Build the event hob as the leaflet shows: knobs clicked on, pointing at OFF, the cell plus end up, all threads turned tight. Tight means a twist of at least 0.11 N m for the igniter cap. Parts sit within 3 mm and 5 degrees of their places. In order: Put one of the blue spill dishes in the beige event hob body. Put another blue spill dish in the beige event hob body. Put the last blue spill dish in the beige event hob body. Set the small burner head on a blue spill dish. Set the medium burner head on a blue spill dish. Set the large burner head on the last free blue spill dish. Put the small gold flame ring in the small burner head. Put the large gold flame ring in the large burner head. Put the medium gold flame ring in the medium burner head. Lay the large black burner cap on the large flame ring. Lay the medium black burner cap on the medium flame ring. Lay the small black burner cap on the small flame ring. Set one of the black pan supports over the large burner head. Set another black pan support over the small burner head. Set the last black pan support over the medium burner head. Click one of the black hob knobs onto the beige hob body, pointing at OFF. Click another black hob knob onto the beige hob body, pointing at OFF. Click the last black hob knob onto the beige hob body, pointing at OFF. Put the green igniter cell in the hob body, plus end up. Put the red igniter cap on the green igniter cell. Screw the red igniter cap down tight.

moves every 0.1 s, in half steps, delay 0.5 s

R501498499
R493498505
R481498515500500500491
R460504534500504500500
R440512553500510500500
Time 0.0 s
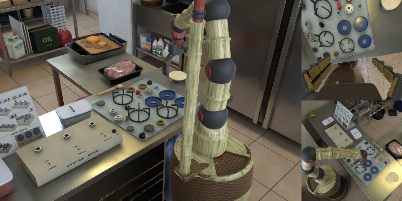C533 R534703635500600500584500554132e561589544

R423530566501518501500
R418552572501522501500
R425576564501526501500
R435594555503528503500
R450608541503530503500
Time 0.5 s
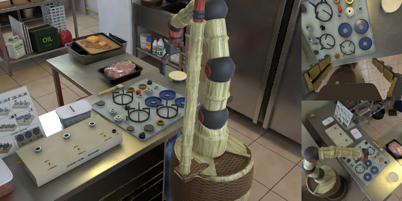C533 R527705641501600499586500552126e557592552

R462616531503530503500
R476622521503528503500
R484624515503524503500
R491614508503520503500
R495596503503514503500
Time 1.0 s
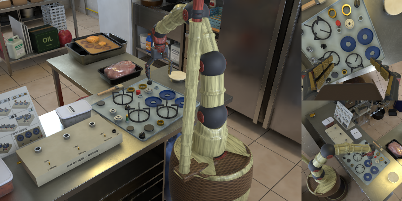C533 R509725657501600499595499531123e545603574

R500570500503508503500
R503546497
R503522497
R501506499
hold
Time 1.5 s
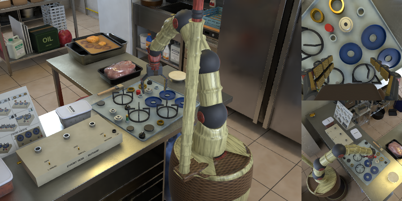C533 R504754661500600499599500511123e538616588

R501498499
hold
hold
hold
R503494497
hold
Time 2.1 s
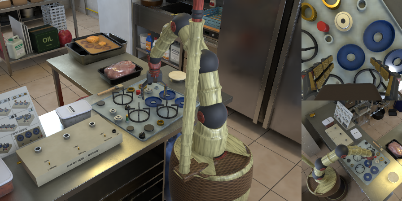C533 R504761661500600500599500510123e537620591

R503494497
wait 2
R501498499
R499506499
R496514496
R496526496
R498530496501500499477
R503526497
R501516499500500500500
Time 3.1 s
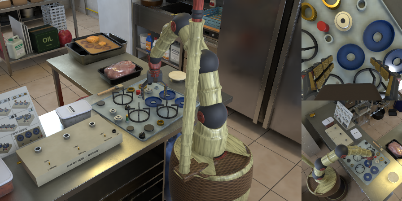C533 R504761661500600500599500510123e537620591

hold
hold
hold
hold
hold
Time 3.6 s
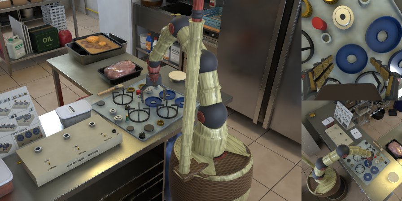C533 R503768660500600500599500510122e535623593

R501480499
R498460496500498500490
R489428488501492501500
R479408476500484500500
R458400454500474500500
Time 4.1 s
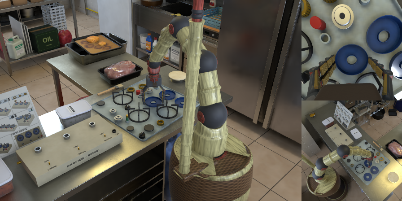C533 R503768660500600500599500510108e535623593

R438408437499466499500
R420426421499460499500
R410444415499456499500
R408462408497454500500
R406472407497450500500
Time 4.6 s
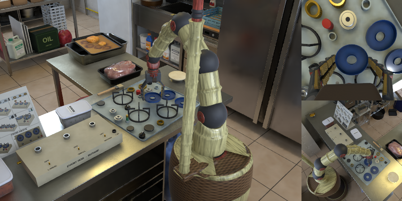C533 R500754657500600501598500518107e536614584

R406480407499448501500
R405486405499448501500
R406492404499448501500
R405496405499446501500
R405498405499448501500
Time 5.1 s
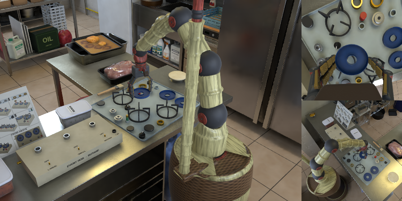C533 R480739637501600501586499552107e530606569

R405500405499450501500
R405502405499452501500
R405504405499456501500
R406506407499460501500
R411512411499466501500
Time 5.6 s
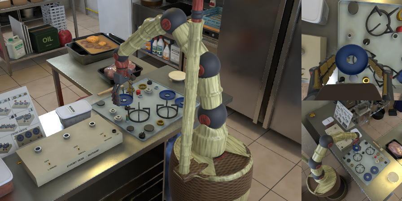C533 R455738614501600501554499584107e521606559

R424516422499474501500
R440522439499482501500
R464522463497490503500
R485522481
R497512495
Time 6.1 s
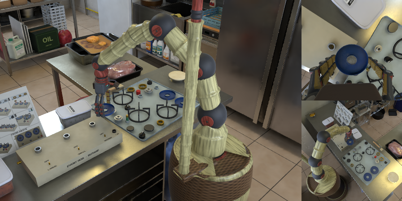C533 R432739590501600501518499598107e508610550

hold
hold
R503496497
hold
hold
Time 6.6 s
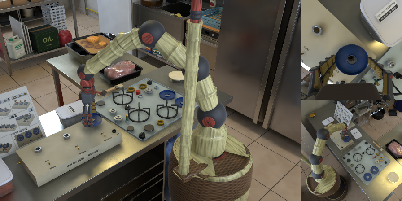C533 R420745579500600500507500600107e501614548

hold
hold
hold
hold
hold
